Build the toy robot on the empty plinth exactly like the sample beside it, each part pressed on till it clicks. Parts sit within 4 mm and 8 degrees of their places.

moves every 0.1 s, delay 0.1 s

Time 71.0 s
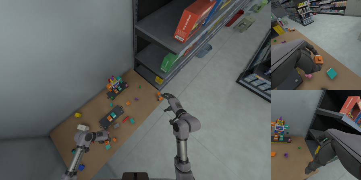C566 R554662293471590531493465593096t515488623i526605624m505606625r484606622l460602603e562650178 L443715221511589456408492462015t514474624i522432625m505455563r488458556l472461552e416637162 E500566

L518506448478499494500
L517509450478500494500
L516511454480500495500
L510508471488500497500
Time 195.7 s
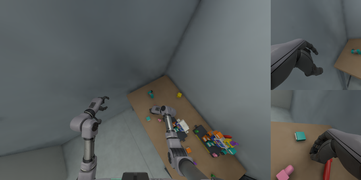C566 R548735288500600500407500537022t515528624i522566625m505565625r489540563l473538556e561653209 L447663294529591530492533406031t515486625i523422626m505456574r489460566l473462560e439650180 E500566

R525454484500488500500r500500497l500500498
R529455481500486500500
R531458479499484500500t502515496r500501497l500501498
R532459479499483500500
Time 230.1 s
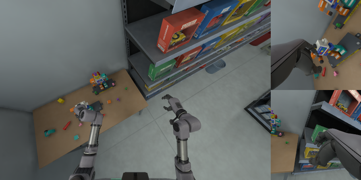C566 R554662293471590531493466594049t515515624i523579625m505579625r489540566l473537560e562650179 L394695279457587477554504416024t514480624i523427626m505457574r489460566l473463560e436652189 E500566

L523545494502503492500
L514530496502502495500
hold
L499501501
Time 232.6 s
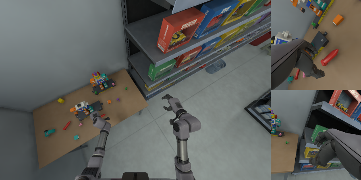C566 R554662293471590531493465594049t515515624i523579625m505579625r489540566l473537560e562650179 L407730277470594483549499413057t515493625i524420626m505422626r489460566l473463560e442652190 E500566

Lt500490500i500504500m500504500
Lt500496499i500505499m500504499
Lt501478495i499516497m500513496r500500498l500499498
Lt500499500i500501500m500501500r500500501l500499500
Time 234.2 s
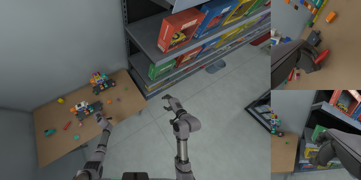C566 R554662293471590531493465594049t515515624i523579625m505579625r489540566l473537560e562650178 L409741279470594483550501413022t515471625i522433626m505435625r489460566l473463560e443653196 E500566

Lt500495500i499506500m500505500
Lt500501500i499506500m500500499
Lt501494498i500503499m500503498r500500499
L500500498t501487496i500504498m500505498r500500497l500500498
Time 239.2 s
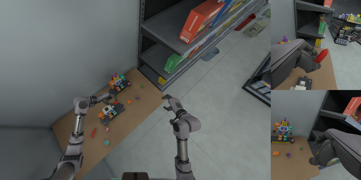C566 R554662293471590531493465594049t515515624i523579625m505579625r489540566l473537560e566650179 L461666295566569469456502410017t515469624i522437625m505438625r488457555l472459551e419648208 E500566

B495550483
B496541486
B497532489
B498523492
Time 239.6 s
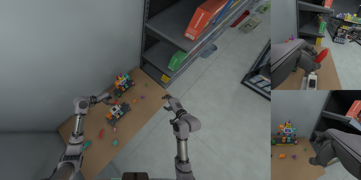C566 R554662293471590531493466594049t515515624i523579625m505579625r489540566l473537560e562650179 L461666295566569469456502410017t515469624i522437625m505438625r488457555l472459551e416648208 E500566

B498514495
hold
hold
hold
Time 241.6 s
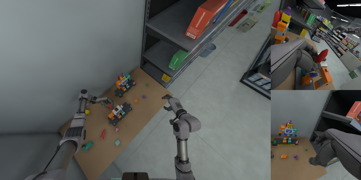C566 R554662293471590531493465594049t515515624i523579625m505579625r489540566l473537560e562650178 L448693292565534432428500430016t515469624i522437625m505438625r488457555l472459551e418640241 E500566

hold
L500500500i500504499
hold
hold
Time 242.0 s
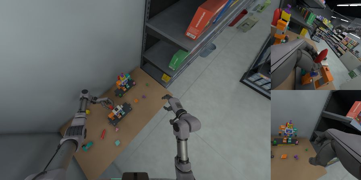C566 R554662293471590531493466594049t515515624i523579625m505579625r489540566l473537560e562650179 L448694292565534432428499431017t515469624i522437625m505438625r488457555l472459551e418640242 E500566

hold
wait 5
L501499500
hold
hold
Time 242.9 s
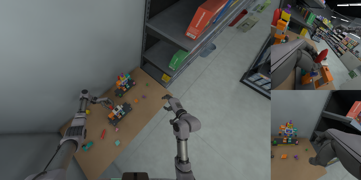C566 R554662293471590531493466594049t515515624i523579625m505579625r489540566l473537560e562650179 L448693292565534432428499431017t515469624i522437625m505438625r488457555l472459551e418640241 E500566

L500500499
hold
L500500499501500500500
L501502498503501500500
L502503497505502500500
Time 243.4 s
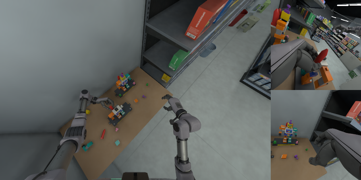C566 R554662293471590531493466594049t515515624i523579625m505579625r489540566l473537560e562650179 L448693292565535433428500431017t515469624i522437625m505438625r488457555l472459551e418640240 E500566

L502503497
L500503499
L499504500
L500503501
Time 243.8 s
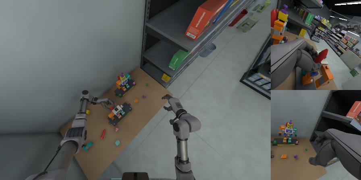C566 R554662293471590531493466594049t515515624i523579625m505579625r489540566l473537560e562650179 L449695291564537433427503432017t515469624i522437625m505438625r488457555l472459551e418640241 E500566

L500504500
L500504500
L500503500
L500502500
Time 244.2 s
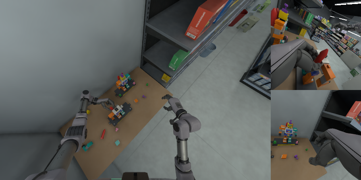C566 R554662293471590531493466594049t515515624i523579625m505579625r489540566l473537560e562650179 L449697291564537433427503432017t515469624i522437625m505438625r488457555l472459551e419640242 E500566

hold
hold
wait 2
Lt502490498i500505499
hold
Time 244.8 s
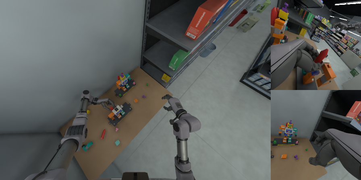C566 R554662293471590531493466594049t515515624i523579625m505579625r489540566l473537560e562650179 L449697291564537433427503432017t515469624i522437625m505438625r488457555l472459551e419640242 E500566

hold
Lt500495499i500503499m500503499
Lt499500500i500500499m500500501
Li500499500m500499500
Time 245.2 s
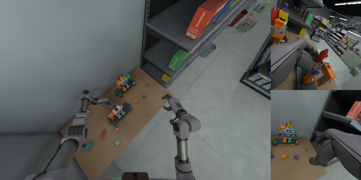C566 R554662293471590531493466594049t515515624i523579625m505579625r489540566l473537560e562650179 L449697291564537433427503432018t515470625i522437625m505437625r488457555l472459551e419640242 E500566

Lt500501499i500499500
Li500499500m500499499
Lt500501500i500499500m500499500
Lt500504500i500496500m500495500
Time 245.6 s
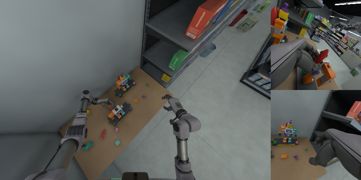C566 R554662293471590531493466594049t515515624i523579625m505579625r489540566l473537560e562650179 L449697291564537433427503432021t515471624i522435625m505436625r488457555l472459551e419640242 E500566

Lm500496500
Lr500502504l500502503
Lr500501505l501502505
L500496500t500503500i500497500m500497500r500501505l501502506
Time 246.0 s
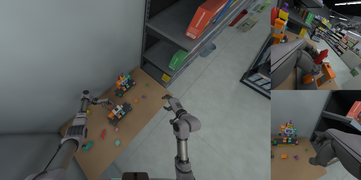C566 R554662293471590531493466594049t515515624i523579625m505579625r489540566l473537560e562650179 L449697291564537433427503432028t515475624i522431625m505432625r488458557l472461553e419640242 E500566

L500488500r500501505l500501505
L500481500r500501505
L500479499r500501504l500500502
L500474500503501502500
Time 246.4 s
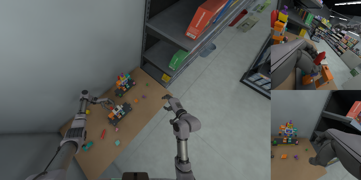C566 R554662293471590531493466594049t515515624i523579625m505579625r489540566l473537560e562650179 L449691291564538433427503432034t515477624i523429625m505429625r489459564l473462558e417642237 E500566

L501467500508502506500r500501501
L502468499515503511500
L503480497520504515500
L503490496524504518500
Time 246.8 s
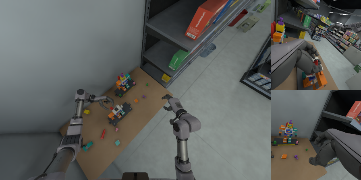C566 R554662293471590531493466594049t515515624i523579625m505579625r489540566l473537560e562650179 L449680291556555438424504435034t515478624i523429625m505429625r489460566l473462559e413644226 E500566

L504494496525505519500
L504495496525505519500
L504496496525505519500
L504497495525505519500
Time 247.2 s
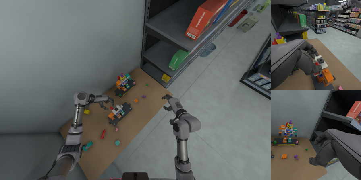C566 R554662293471590531493466594049t515515624i523579625m505579625r489540566l473537560e562650179 L449679290533586461419505442034t515478624i523429625m505429625r489460566l473462559e416648215 E500566

L504497495525505519500
L503497496520504515500t500497500i500503500m500503500
L501498498512503510500t500495500i500505500m500504500
L500500500505501505500m500504500
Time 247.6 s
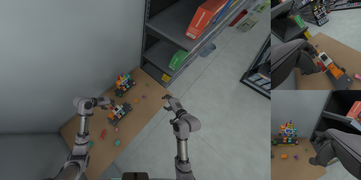C566 R554662293471590531493466594049t515515624i523579625m505579625r489540566l473537560e562650179 L450678289509599490414502448031t515476624i523430625m505430625r489460566l473462559e427651207 E500566

L500500500502501503500t500496500i500505500m500504500
L501500499502501502500t500496500i500505500m500504500
L501500499503501502500t500496500i500505500m500504500
L501500500503500502500t500496500i500505500m500504500
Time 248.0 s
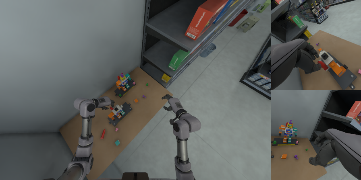C566 R554662293471590531493466594049t515515624i523579625m505579625r489540566l473537560e562650179 L450678289505600494414501450020t515471624i522437625m505436625r489460566l473462559e430652205 E500566

L500500500502500502500t500496500i500505500m500504500
L500500500502500501500t500496500i500505500m500504500
L500500499502501501500t500496500i499505500m500504500
L500500499502501502500t500496500i499505500m500504500
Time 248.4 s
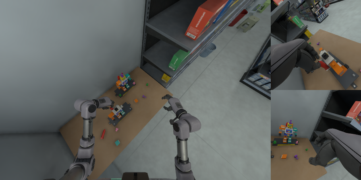C566 R554662293471590531493466594049t515515624i523579625m505579625r489540566l473537560e562650179 L450678290502600497414501450011t515467624i521442625m505440625r489460566l473462559e431652205 E500566

L501500500t500496500i499506500m500505500
L501500500501500501500t500496500m500505500
L500500500501500501500t500496500m500505500
Lt500496500m500504500
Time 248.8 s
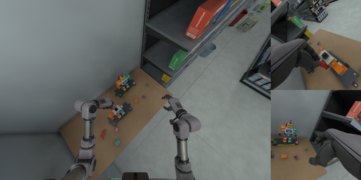C566 R554662293471590531493466594049t515515624i523579625m505579625r489540566l473537560e562650179 L450678289500600499413500450000t515461624i521448626m505446625r489460566l473462559e433653204 E500566

Lt501495499i500504499m500502499
Lt503477490i499513494m500510494r500500498l500500499
Lt504469484i499518492m500514492r500500497l500500497
Lt503478490i499512494m500509495r500500497
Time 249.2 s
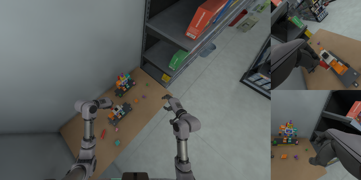C566 R554662293471590531493466594049t515515624i523579625m505579625r489540566l473537560e562650179 L450678289500600500413500450000t515458624i521449626m505450624r489460565l473462559e434653204 E500566

Lt502488495i499507497m500504499r500500497l500500498
Lt501498499i500503499m500499501r500500497l500500498
Lt500500499i500501499m500498501r500500497l500500498
Lt500500499i500502499r500499497l500500498
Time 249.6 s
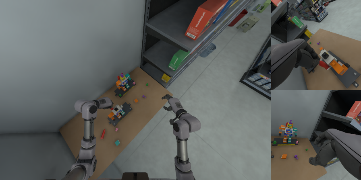C566 R554662293471590531493466594049t515515624i523579625m505579625r489540566l473537560e562650179 L450678289500600500413500450000t515458623i521448626m505451624r489460561l473462555e434653204 E500566

L500502500r500499499l500499498
L499506501r500499500l500499499
L499509501r500499501l500499500
L500509500r500500501l500500501
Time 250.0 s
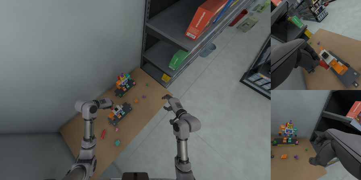C566 R554662293471590531493466594049t515515624i523579625m505579625r489540566l473537560e562650179 L450680290500600500413500451000t515459623i521448625m505450624r488459559l473461553e434653203 E500566

L500509499r500500501
L500510497499500500500t500495499i500505499m500501500r500501502l500501502
L499512495
L500515494498500500500t501494499i500505499r500500502l500500502
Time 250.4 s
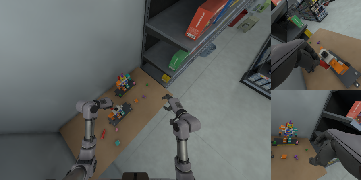C566 R554662293471590531493465594049t515515624i523579625m505579625r489540566l473537560e562650178 L449681290500600500413500450000t515459623i521450625m505451624r488459560l473461555e434653203 E500566

L500518493497500500500r500500502
L501520492
L501521491
L502521490497500500500
